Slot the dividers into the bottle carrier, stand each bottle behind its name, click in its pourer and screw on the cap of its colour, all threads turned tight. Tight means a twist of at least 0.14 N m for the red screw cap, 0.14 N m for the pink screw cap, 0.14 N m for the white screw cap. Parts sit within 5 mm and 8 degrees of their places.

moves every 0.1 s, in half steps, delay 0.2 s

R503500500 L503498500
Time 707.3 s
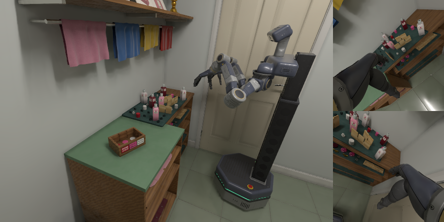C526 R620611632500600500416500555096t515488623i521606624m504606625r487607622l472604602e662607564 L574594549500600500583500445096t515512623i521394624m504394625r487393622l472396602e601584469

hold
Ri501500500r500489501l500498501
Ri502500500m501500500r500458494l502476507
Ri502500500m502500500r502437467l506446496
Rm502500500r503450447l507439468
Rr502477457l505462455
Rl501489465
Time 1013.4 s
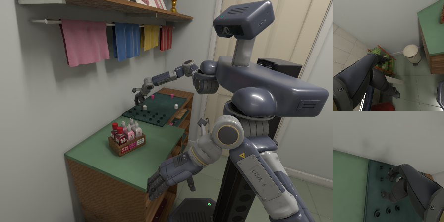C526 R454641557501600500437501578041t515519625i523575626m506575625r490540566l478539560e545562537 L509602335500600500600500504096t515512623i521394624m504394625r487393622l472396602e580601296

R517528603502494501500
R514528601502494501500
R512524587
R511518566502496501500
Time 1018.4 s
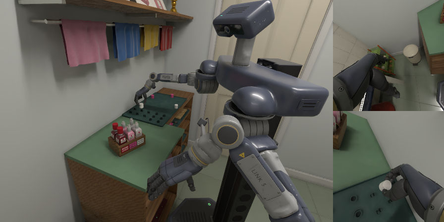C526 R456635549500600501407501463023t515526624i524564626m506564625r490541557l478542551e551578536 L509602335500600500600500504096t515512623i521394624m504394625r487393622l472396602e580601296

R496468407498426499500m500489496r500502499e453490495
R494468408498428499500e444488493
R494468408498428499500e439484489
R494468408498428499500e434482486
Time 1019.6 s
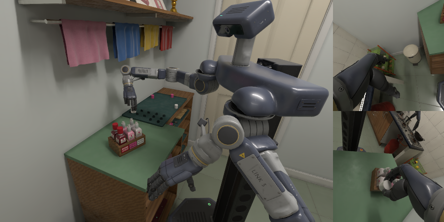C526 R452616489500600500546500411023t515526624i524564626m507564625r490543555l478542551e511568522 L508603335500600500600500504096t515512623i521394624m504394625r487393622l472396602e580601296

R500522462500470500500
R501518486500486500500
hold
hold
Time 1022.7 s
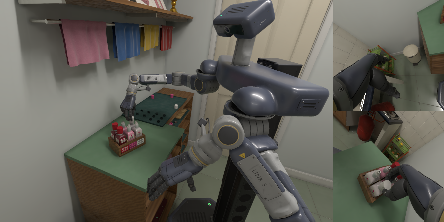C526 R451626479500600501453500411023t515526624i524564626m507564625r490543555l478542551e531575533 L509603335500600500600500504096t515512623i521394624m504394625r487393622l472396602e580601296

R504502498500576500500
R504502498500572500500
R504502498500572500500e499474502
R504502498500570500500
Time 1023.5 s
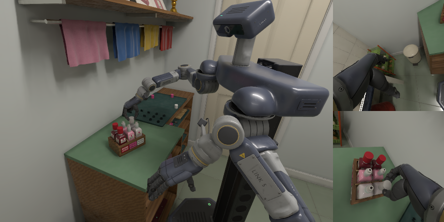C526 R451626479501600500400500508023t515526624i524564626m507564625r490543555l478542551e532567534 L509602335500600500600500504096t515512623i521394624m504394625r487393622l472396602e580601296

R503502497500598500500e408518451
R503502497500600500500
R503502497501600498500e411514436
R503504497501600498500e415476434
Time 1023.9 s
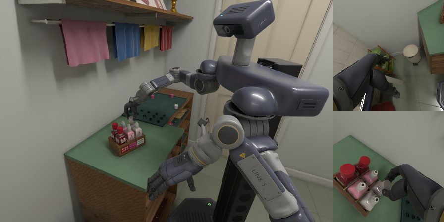C526 R451627479500600499424500565023t516526625i523564625m507564625r490543555l478542551e514571525 L509602335500600500600500504096t515512623i521394624m504394625r487393622l472396602e580601296

R503504497501600498500t503526492e423440436
R504502498501600498500e434432432
R503502497500590500500e452438441
R501502498500554500500
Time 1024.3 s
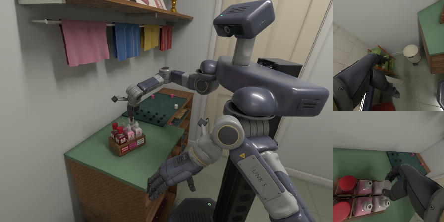C526 R451627479500600500489500599023t516526625i523564625m507564625r490543555l478542551e499562511 L509603335500600500600500504096t515512623i521394624m504394625r487393622l472396602e580601296

hold
hold
R502500501500500500500
hold
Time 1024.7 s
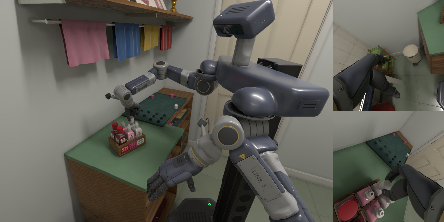C526 R451627479500600500522499598023t516526625i523564625m507564625r490543555l478542551e495558507 L509603335500600500600500504096t515512623i521394624m504394625r487393622l472396602e580601296

Rt502527491m499490496
hold
hold
hold
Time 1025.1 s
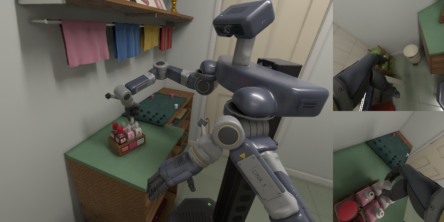C526 R451627479500600501522499598023t516526625i523564625m506564625r490543555l478542551e495558507 L509603335500600500600500504096t515512623i521394624m504394625r487393622l472396602e580601296

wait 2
Rt502524492i498486495m500491496
Rt501511497i499493498m500496498
Rt500499500i500501500m500501500
Rt500498500i500502500m500502500
Rt500497500i500503500m500503500
R502498501t500497500i500503500m500503500
Rt500494500i500507500m500508500r500499502l500499501
Rt500497500m500508500r500498506l501498505
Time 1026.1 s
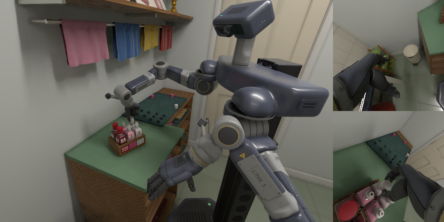C526 R451627479500600501522499598030t516523624i524568626m506567625r490543555l478542551e495558507 L509603335500600500600500504096t515512623i521394624m504394625r487393622l472396602e580601296

Ri500504500r500498504l500498504
Rm500501500r500497504l501498506
Rr500498504
R503500500499470502500l501499504e509468508
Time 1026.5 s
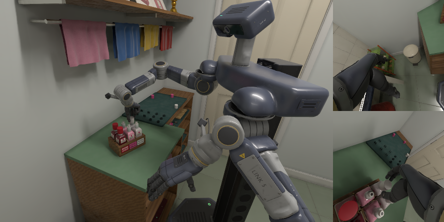C526 R451627479500600500522499598040t516519624i524574626m506575625r490541560l478540555e495558507 L508603335500600500600500504096t515512623i521394624m504394625r487393622l472396602e580601296

R503502500497428500500e524450522
R503500500500406500500r500500502l500500501
R503500500500400500500
R504500501500398500500r500501501
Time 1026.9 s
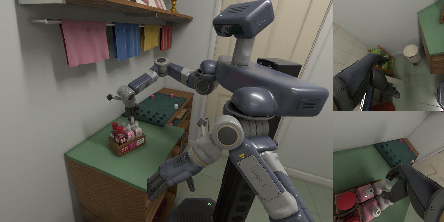C526 R451627478500600500486500599040t516519624i524574626m506574625r490539564l479539559e500550511 L508603335500600500600500504096t515512623i521394624m504394625r487393622l472396602e580601296

R503500500500398500500r500501501
R502500501500400500500e587516568
R502498501497400500500
R502498501499406502500
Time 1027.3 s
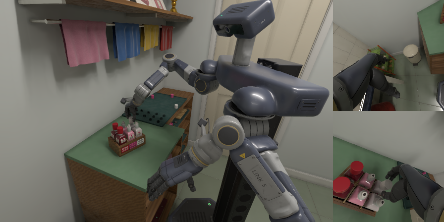C526 R451627478501600501421500561040t516519624i524574626m506574625r490540566l479539559e516549525 L509603335500600500600500504096t515512623i521394624m504394625r487393622l472396602e580601296

R502498501499416502500
R502500501498424499500
R499498502497434500500
R499496502499442502500
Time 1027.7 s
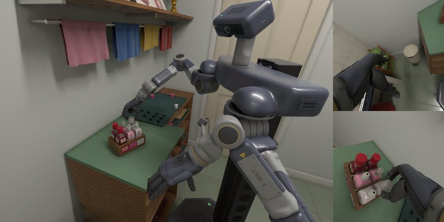C526 R452627478501600501400501490040t516519624i524574626m506574625r490540566l479539559e531548532 L509602335500600500600500504096t515512623i521394624m504394625r487393622l472396602e580601296

R499498502499446502500
R500498503499444502500e508538509
R502500501500442500500
R503500500500440500500
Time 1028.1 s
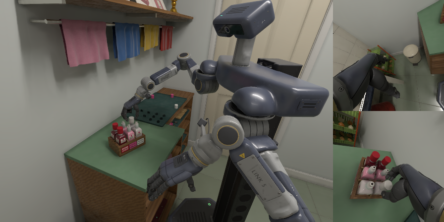C526 R451627478501600500411500455040t516519624i524574626m506574625r490540566l479539559e534551534 L508603335500600500600500504096t515512623i521394624m504394625r487393622l472396602e580601296

R504500498500436500500e488566498
R501498498502422501500
R500498500502406501500e444548478
R501500498500400500500
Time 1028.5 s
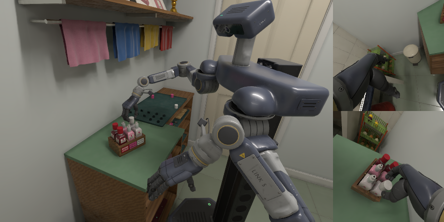C526 R451627479501600500442501419040t516519624i524574626m506574625r490540566l479539559e531565534 L509603335500600500600500504096t515512623i521394624m504394625r487393622l472396602e580601296

R503500500500398500500e414512457
R503500500500398500500
R503498500500398500500e411494438
R503498500502398501500
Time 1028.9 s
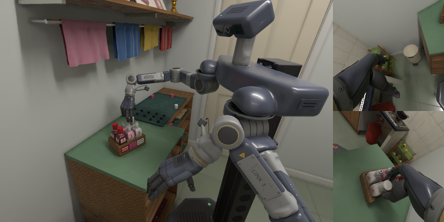C526 R451627479500600500513500401040t516519624i524574626m506574625r490540566l479539559e514570525 L508603335500600500600500504096t515512623i521394624m504394625r487393622l472396602e580601296

R502498501503398500500e423482427
R502500501503398500500
R502498501502404501500e451478440
R503498503503440500500
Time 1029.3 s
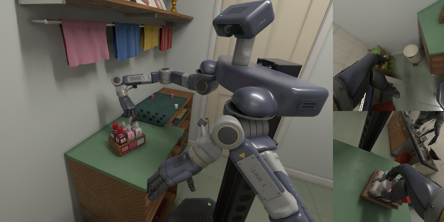C526 R451627478500600499578499438040t516519624i524574626m506574625r490540566l479539559e498567510 L508602335500600500600500504096t515512623i521394624m504394625r487393622l472396602e580601297

hold
R502500504502496501500
hold
hold
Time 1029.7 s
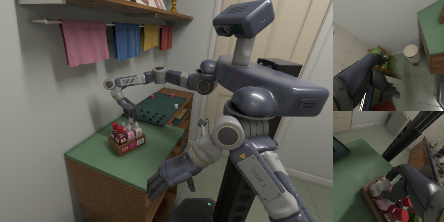C526 R451627478501600499595499470040t516519624i524574626m506574625r490540566l479539559e495565506 L509603335500600500600500504096t515512623i521394624m504394625r487393622l472396602e580601297

hold
R501498498
Rt499505500i500494500m501496500
hold
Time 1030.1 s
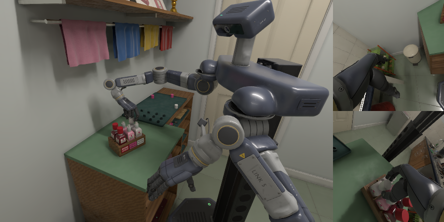C526 R451627478500600500595500470040t516519624i524574626m506574625r490540566l479539559e495565506 L508603335500600500600500504096t515512623i521394624m504394625r487393622l472396602e580601297

Rt500505500i500494500m500496500
Rt500505500i500494500m500496500
Ri500494500m500496501
Rt500499500i500499500m500496501
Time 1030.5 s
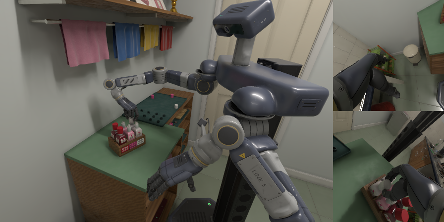C526 R451627478500600500595500470029t515524625i524568626m506569625r490540566l479539559e495565506 L509603335500600500600500504096t515512623i521394624m504394625r487393622l472396602e580601297

Rm500495500
Rm500494499
Rt500503499i500496499m500499499
Rt501513497i499492498m500496498r500500499l500501499
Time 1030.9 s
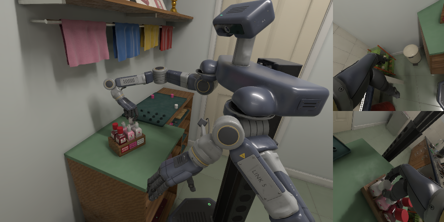C526 R451627478500600500595500470028t515523625i524567626m506564626r490540566l479539559e495565506 L509603335500600500600500504096t515512623i521394624m504394625r487393622l472396602e580601297

Rt502521495i499489497m499493497r500500497l501500497
Rt502520495m499492497l501501497
R503500500500524500500i498489497r500500497
R503500503500564500500m500492497r500500497l501500498
R503500503500592500500l500500498e547514556
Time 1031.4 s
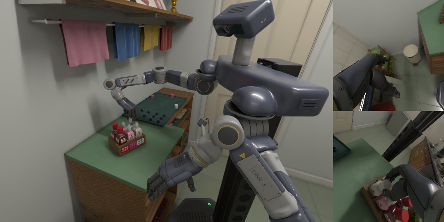C526 R451627478500600500595500468024t514526624i525566626m506564625r490540563l479540557e495566507 L508603335500600500600500504096t515512623i521394624m504394625r487393622l472396602e580601297

R503500503500600500500t503519495i498488497m500492497r500500497l500500498
R503500503500602500500t504522493i498487496m500491496l500500498e574514567
R503500500499602502500t504525492i498486495m500490495r500501497l500501498
R503500500499602502500t504526491i498485495m500489495l500501498e587506560
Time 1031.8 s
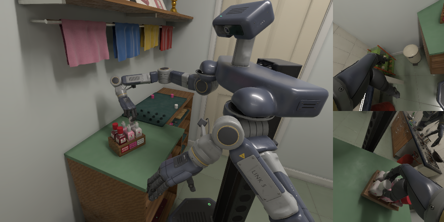C526 R451627479500600501554500416024t514526624i524565626m506564625r490540560l479540554e508569520 L509603335500600500600500504096t515512623i521394624m504394625r487393622l472396602e580601296

R503500500500602500500l500501498
R504500498500602500500m499490496r499501498e586486543
R504500498499602502500e579466536
R504500498499594502500t506526492r500501499l500501499e556442522
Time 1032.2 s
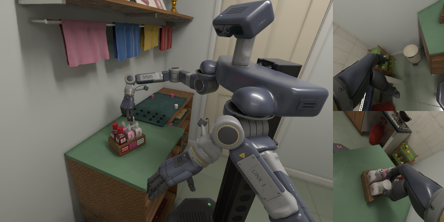C526 R451627479501600501479501402023t513526624i524565625m507563625r490541557l478541552e527568532 L509603335500600500600500504096t515512623i521394624m504394625r487393622l472396602e580601296

R505498497499578502500e526420506
R503500497502566501500r500502499
R503500497500554500500
R504500495500530500500
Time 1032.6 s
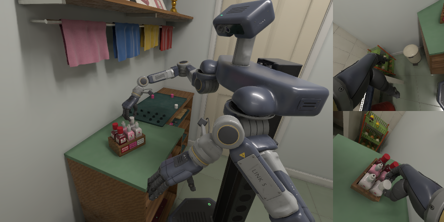C526 R451627479500600500424500435023t514526624i524565626m506563625r490542556l478542551e534552534 L509603335500600500600500504096t515512623i521394624m504394625r487393622l472396602e580601296

R504500498
Rt506523493i497486496m500491497
Rt506526491i497485495m500490496
Rt505523493i497486496m500492497
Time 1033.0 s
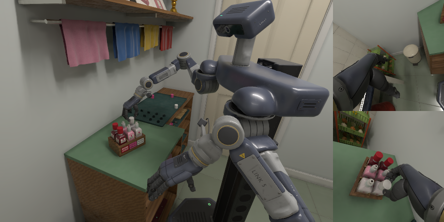C526 R451627479500600500413501451023t514526624i524565626m506563625r490543555l478542551e533546533 L508603335500600500600500504096t515512623i521394624m504394625r487393622l472396602e580601296

Rt504526492i498484495m500491497
Rt503516496i499490497m500494498
Rt500503500i500498500m500499500
Rt500499500i500501500m500501500
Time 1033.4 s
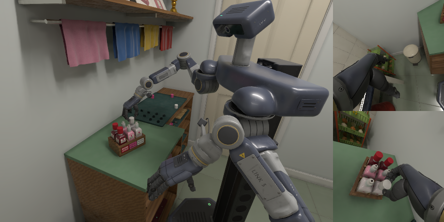C526 R451627479500600500413500451023t515526624i524566626m506563625r490543555l478542551e533546533 L509603335500600500600500504096t515512623i521394624m504394625r487393622l472396602e580601296

Rt500498500i500503500m500503500
Rt500497500i500504500m500504500
Rt500495500i499507500m500507500r500499501l500499501
Rm500509500r500499502
Rt500498500m500508500r500498506l500499504
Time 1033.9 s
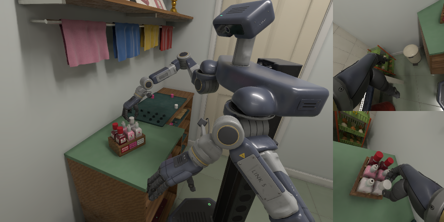C526 R451627479501600500413501451033t515521625i524571626m506568625r490543556l478542551e533546533 L508603335500600500600500504096t515512623i521394624m504394625r487393622l472396602e580601296

Rm500503500r500499504l501497505
Rr500499507l501498506
R500498500500490500500r500499505l500500503
R500498500500466500500m500499500r500499504l500501503e510576516
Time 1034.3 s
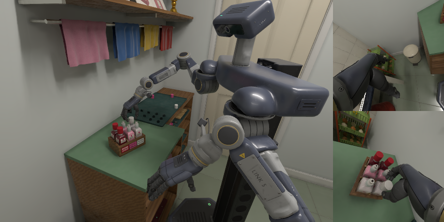C526 R451627479501600500413501451040t514519625i523574626m506575625r490541561l478539555e533546533 L509603335500600500600500504096t515512623i521394624m504394625r487393622l472396602e580601296

R503500500500444500500l501500502e512620517
R503500503499434502500r500500501l501500501e496618502
R502500501500420500500l500500501
R503500500500404500500
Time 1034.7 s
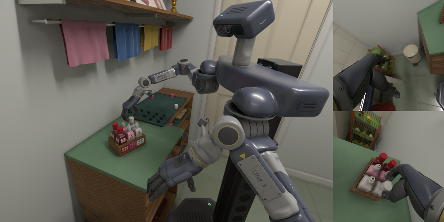C526 R451627479500600500431501427040t514519625i523574626m506574625r490540566l479539559e534567535 L509603335500600500600500504096t515512623i521394624m504394625r487393622l472396602e580601296

R501498498500396500500
R501498498500394500500e411502454
R503500500502392501500e403478445
R503498500502392501500e405470436
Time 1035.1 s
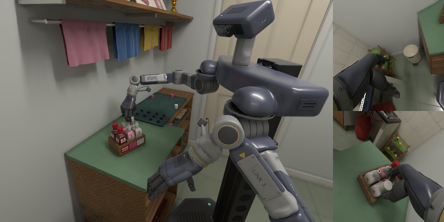C526 R451627479500600500496500400040t514519625i523574626m506574625r490540566l478539560e518574527 L508603335500600500600500504096t515512623i521394624m504394625r487393622l472396602e580601296

R503498500502392501500
R503498500503392500500e425480427
R502498501503394500500
R502498501503394500500e449466436
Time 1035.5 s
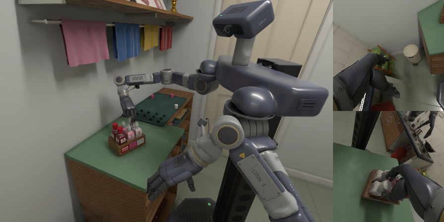C526 R451627479499600499570500429040t514519625i523574626m506574625r490540566l478539560e500569513 L508603335500600500600500504096t515512623i521394624m504394625r487393622l472396602e580601296

R503498503503392500500e457452442
R503498503502396501500e474450459
R502498501500434500500
R502498501500476500500
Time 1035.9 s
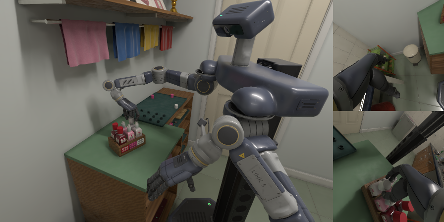C526 R451627479500600500600500502040t514519625i523574626m506574625r490540566l478539560e492560501 L508603335500600500600500504096t515512623i521394624m504394625r487393622l472396602e580601296

hold
hold
R502500501
hold
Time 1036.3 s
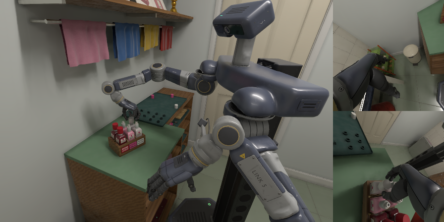C526 R451627479500600500598500522040t514519625i523574626m506574625r490540566l478539560e491559501 L509603335500600500600500504096t515512623i521394624m504394625r487393622l472396602e580601296

R503502503
hold
hold
hold
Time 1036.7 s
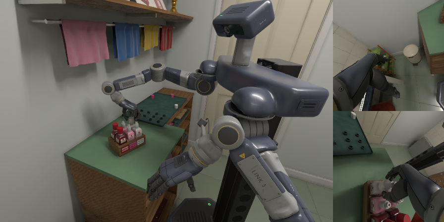C526 R451628479500600500598500521040t514519625i523574626m506574625r490540566l478539560e491560501 L509603335500600500600500504096t515512623i521394624m504394625r487393622l472396602e580601296

R502496504
R501494506
hold
hold
R503498500
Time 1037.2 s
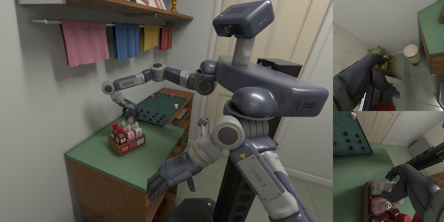C526 R451627480500600500598500521040t514519625i523574626m506574625r490540566l478539560e492559501 L509603335500600500600500504096t515512623i521394624m504394625r487393622l472396602e580601296

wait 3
Rt501506500i500493499m500495500
hold
Ri500494500
Rt500500499i500496500m500495500
Rt500499500i500495500
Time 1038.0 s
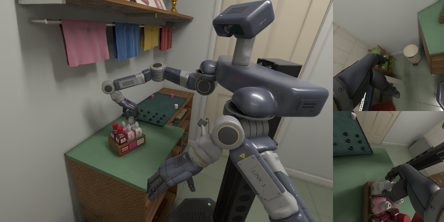C526 R451627480500600500598500521030t515524625i523568625m506570625r490540566l478539560e492559501 L508603335500600500600500504096t515512623i521394624m504394625r487393622l472396602e580601296

Ri500494500m500496500
Ri501500500m500495500
Ri500501500
Rt500507499i500496499m500499499
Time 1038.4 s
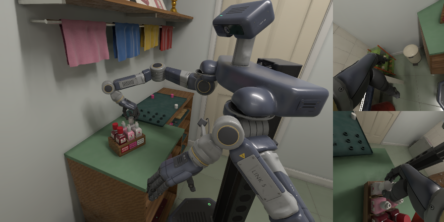C526 R451627480500600500598500521028t515522625i524565626m506565626r490540566l478539560e492559501 L509603335500600500600500504096t515512623i521394624m504394625r487393622l472396602e580601296

Rt501516496i499491497m500495497r500500498l501500498
Rt501517496i499491498m500494497r500500497
Rt502517496i498491498m500492497l501501497
R502498501500524500500t502518496i498490498m500491497r500500497
R502500501500564500500i498490497r500500497l501500498e506516512
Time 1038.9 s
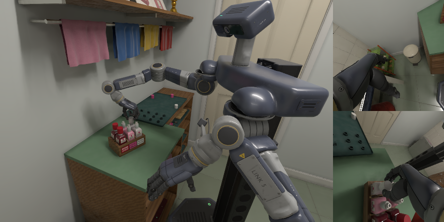C526 R451627480500600500598500521025t515525624i524564626m506565625r490540564l479540557e492559501 L508603335500600500600500504096t515512623i521394624m504394625r487393622l472396602e580601296

R502500501500592500500r500500497l500500498
R502500501500600500500t502518495r500500497l500500498e529516544
R503500503500602500500t502520494i498489496m500490496l500500498
R502500501502602501500t503522493i498488496m500489495r500501497l500501498e555510565
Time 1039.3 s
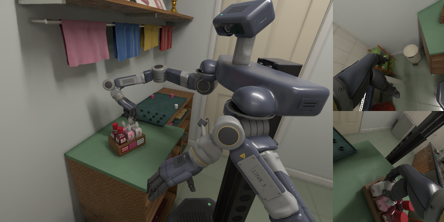C526 R451627480500600500588500453024t515525624i524563626m506565625r490540560l479540554e495563507 L509603335500600500600500504096t515512623i521394624m504394625r487393622l472396602e580601297

R502500501499602502500t503525492i498487496m499488495l500501498
R502500501499602502500l500501498e577502570
R502500501500602500500r499501498
R502500501502602501500i498487495l500501499e587492558
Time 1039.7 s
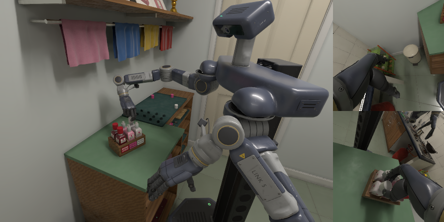C526 R451627479500600500539500408024t515525624i524563626m506565625r490541557l479541552e509565522 L509603335500600500600500504096t515512623i521394624m504394625r487393622l472396602e580601296

R500500503500602503500
R502500504500602503500r500502499e578468537
R503500503502594501500
R504500501502582501500e539432509
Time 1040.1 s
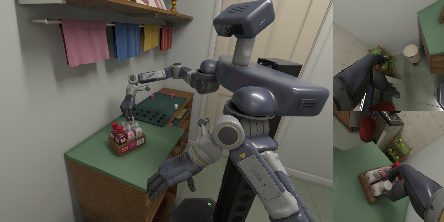C526 R451627480500600500464500407023t515525624i524563625m505565625r490542556l478542551e527561532 L509603335500600500600500504096t515512623i521394624m504394625r487393622l472396602e580601296

R503500500499574502500
R503500500499552502500
hold
R503500500500504500500
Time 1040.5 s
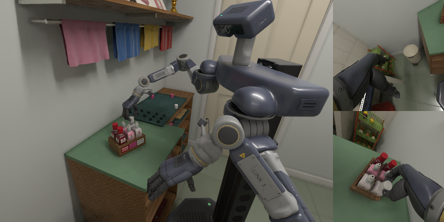C526 R451627480500600500421500439023t515525624i524563625m505565625r490543556l478542551e533546533 L509603335500600500600500504096t515512623i521394624m504394625r487393622l472396602e580601296

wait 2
Rt503523493i498488496
Rt502511497i499494498m500494498
Rt500499500i500501500m500501500
Rt500499500i500502500m500502500
